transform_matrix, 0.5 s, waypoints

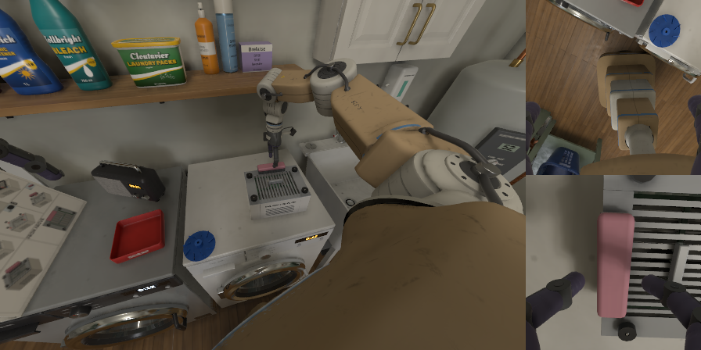R 457 -501 171, 1 0 -100, -83 55 -1, 50, tips 0 -33 146, 0 33 147. L 398 95 486, 0 0 -100, 0 -100 0, 126, tips 0 75 146, 0 -74 147. Base. Head -45 44. Camera 75 -61 646, 51 -51 -70, -71 -71 0
right matrix: -0.553 -0.833 0.006 0.457 -0.833 0.553 -0.002 -0.501 -0.002 -0.007 -1.000 0.171; gripper: 0.050; thumb: 0.000 -0.033 0.146; index: 0.000 0.033 0.147
left matrix: 1.000 0.000 -0.003 0.398 0.000 -1.000 0.002 0.095 -0.003 -0.002 -1.000 0.486; gripper: 0.126; thumb: 0.000 0.075 0.146; index: 0.000 -0.074 0.147
base: 0.000 0.000 0.000
head: -0.784 0.769

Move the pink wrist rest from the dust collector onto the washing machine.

right matrix: -0.553 -0.833 0.000 0.459 -0.833 0.553 0.005 -0.497 -0.005 0.003 -1.000 0.135
